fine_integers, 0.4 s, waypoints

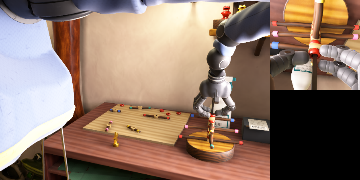R 648 -464 164, 41 8 -91, -18 98 0, 16, tips 0 -21 158, 15 17 160, -15 17 161. Base. Camera -331 -591 524, 87 42 -27, 43 -90 0
64809,-46386,16421,-2383,26992,561,1569,0,-2114,15849,1517,1684,15999,-1517,1725,16087,0,0,0

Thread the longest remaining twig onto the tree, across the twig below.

64054,-46297,16956,-2143,26932,510,3087,0,-2814,15849,1517,2584,15999,-1517,2578,15986,6,-1,2
